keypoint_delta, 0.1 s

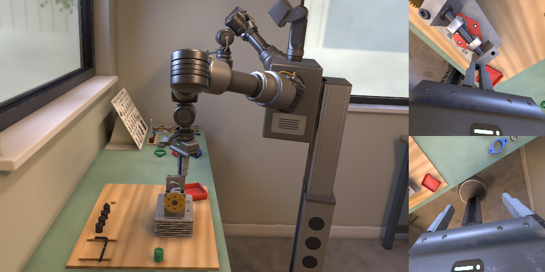R 92 260 1609, 0 100 0, 22 0 98, 110. L -47 496 1144, 0 100 0, -63 0 77, 11. Base. Camera 1533, 2 30 95, 100 -6 0

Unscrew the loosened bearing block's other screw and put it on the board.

R500500500 L500500500500501483499500518 B500500500
